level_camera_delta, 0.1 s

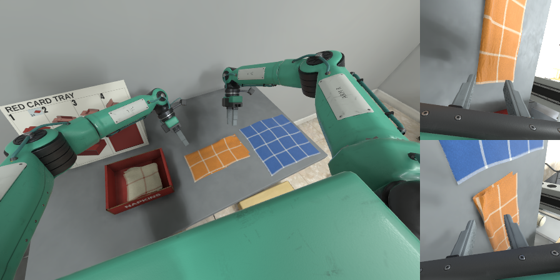R 105 582 544, 1 77 -64, 33 -61 -72, 45. L -111 584 433, 48 76 -43, 33 -61 -72, 45. Base. Head -19 53. Camera 1519, 0 80 60, 100 0 0

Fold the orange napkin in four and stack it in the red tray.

R500488499506500503500 L500488500506500503500 B500500500 E499500
